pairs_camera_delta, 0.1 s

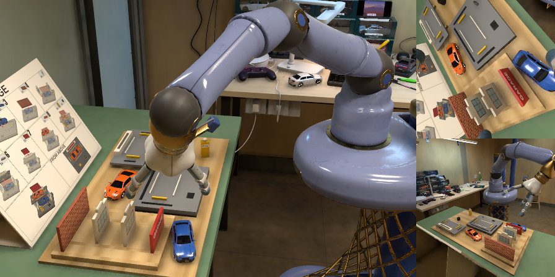R -79 64 914, -12 40 91, 9 91 -39, 142, tips 0 -82 147, 71 41 147, -71 41 147. Base. Camera 684, 0 -87 -49

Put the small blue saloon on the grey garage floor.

position x=+16 y=+6 z=-4 rotation rx=+2.4 ry=+2.7 rz=-0.6 thumb thumb_x=+0 thumb_y=+0 thumb_z=+0 index index_x=+0 index_y=+0 index_z=+0 middle middle_x=+0 middle_y=+0 middle_z=+0 | base forward=+0 left=+0 turn_left=+0.0
